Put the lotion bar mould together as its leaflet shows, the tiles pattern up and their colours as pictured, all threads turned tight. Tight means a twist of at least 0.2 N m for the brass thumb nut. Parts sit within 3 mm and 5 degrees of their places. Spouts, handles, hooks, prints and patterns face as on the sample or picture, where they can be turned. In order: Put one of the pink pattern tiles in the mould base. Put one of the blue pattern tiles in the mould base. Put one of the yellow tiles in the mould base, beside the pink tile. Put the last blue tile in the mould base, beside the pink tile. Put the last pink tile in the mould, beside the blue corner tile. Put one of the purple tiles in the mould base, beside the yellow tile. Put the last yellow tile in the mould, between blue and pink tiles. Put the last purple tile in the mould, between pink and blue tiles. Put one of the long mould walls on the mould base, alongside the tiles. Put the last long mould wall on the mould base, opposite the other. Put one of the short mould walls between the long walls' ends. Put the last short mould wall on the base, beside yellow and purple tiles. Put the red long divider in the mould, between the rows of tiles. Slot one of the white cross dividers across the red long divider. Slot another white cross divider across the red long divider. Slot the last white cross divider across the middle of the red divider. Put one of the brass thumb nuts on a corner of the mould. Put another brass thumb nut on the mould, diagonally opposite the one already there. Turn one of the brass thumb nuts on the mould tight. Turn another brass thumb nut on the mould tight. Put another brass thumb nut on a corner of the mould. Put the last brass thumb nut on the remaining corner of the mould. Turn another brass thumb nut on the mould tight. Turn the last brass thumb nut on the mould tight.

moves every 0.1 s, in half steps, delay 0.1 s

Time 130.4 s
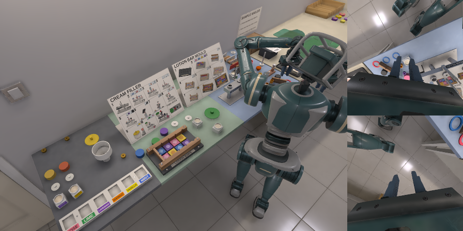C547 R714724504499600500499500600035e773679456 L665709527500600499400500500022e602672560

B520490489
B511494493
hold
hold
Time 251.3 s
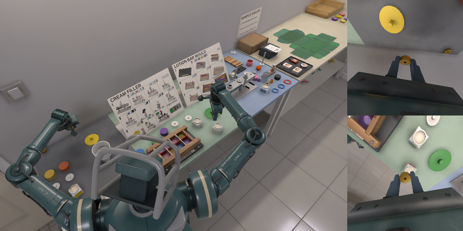C547 R540730456500600500477500597028e573689390 L344728444477588542412499453028e341681348

R434514501500418500500 L605500494500514498500
R436514500500420500500 L607500494500514498500e517484519
R434512501500420500500 L604500490500514500500e519482520
R434512501500420502500 L601498483500514500500e519484518
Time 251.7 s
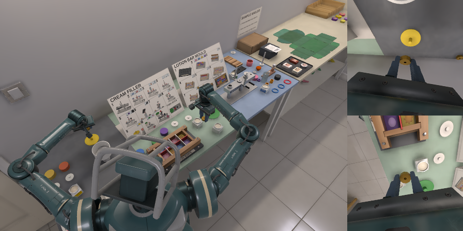C547 R525733456500600500424500565028e568690395 L368728443481588544407499462028e345678351

R434514501500420502500 L599500477500514498500
R434514501500420500500 L597500467500514500500
R437512502500420500500e465496525 L595500460500512500500
R439514502500424500500 L594500454500512500500
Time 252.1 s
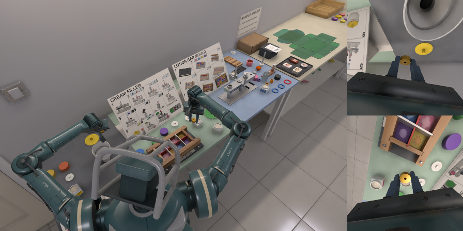C547 R511736456500600500400500509028e561690401 L390728436486588546404499472028e348675354

R445516500500432500500 L592500452498514500500
R455520500500446500500 L592498452498514498500
R469520501500462502500 L594498452500514498500
R486516501500480502500 L592500452500514500500e534476525
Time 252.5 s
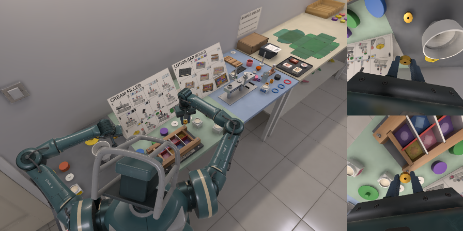C547 R501740456500600499405499468028e555691404 L411728426491588547402500482028e353672359

R496512499 L592500452500514500500e541474527
R500508500500498500500 L594500452500514500500e546478530
R500502500 L592500452500514500500e552482531
L592500452500514498500e557484532
